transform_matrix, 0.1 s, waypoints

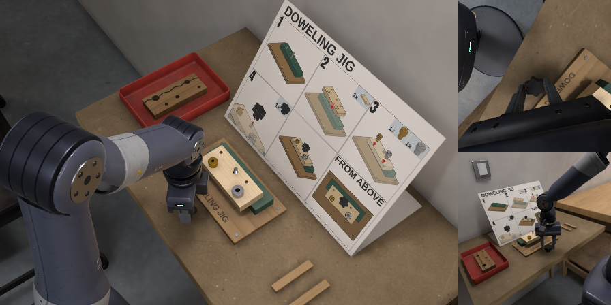R 370 101 30, 0 1 -100, 74 68 1, 39. Base. Camera 29 -389 1055, 39 42 -82, 73 -68 0
matrix: -0.678 0.735 0.002 0.370 0.735 0.678 0.005 0.101 0.002 0.005 -1.000 0.030; gripper: 0.039
base: 0.000 0.000 0.000

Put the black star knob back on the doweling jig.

matrix: -0.670 0.742 0.005 0.369 0.742 0.670 0.011 0.101 0.005 0.011 -1.000 0.053; gripper: 0.029
base: 0.000 -0.001 0.000
